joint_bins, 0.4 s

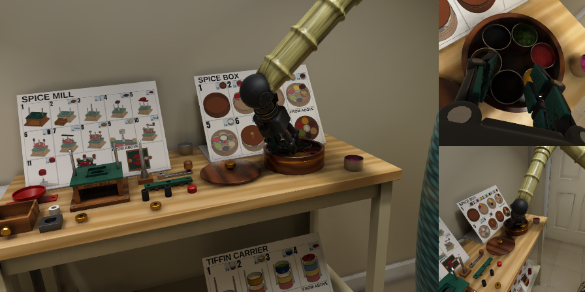R joints 135 18 34 114 98 76 148, 700 -214 83, 17 -61 -77, -97 -26 -1, 52. Torso joints 585. Camera -13 548 426, 77 -56 -31, -61 -79 -7

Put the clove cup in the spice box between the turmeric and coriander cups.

126 127 127 128 127 127 130 153 128
